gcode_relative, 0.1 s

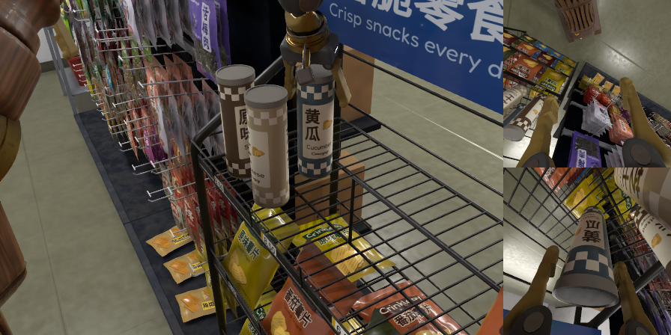R 590 -441 163, 34 -5 -94, 13 99 0, 88. L 430 -10 284, 0 1 -100, 0 100 1, 100. Camera -195 -597 533, 78 29 -55, 31 -95 -7

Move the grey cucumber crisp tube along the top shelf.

T1 G91 G1 X0.0 Y0.0 Z0.0 A0.0 B0.0 C0.0 S65.0
